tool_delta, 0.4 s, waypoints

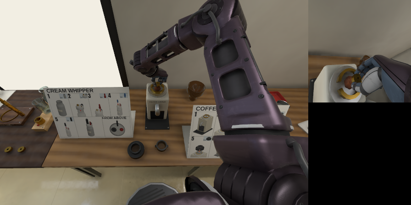R 19 442 480, 0 100 0, 73 0 69, 16, tips 13 24 104, 20 53 105, 5 52 105, -8 34 51, -18 33 46. Base. Head -22 51. Camera 702, 0 78 63, 100 0 0

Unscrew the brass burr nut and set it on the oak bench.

R501500500501501402484t502523491i498489496m499489495r500501497l500501498 B500500500 E502500
